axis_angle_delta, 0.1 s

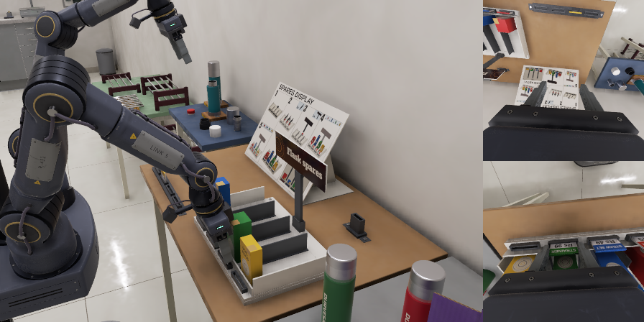R 445 -330 56, 21 0 -98, 0 100 0, 55. L 517 130 418, 34 -1 -94, 0 100 -1, 66. Base. Camera 181 -1093 667, 35 83 -43, 92 -40 -3

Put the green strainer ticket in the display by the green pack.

right position: 0.0 0.0 0.0; rotation: 0.46 0.59 -0.67 0.1; gripper: 7.0
left position: 0.0 0.0 0.0; rotation: -0.97 0.24 0.11 0.1
base: 0.0 0.0 0.0
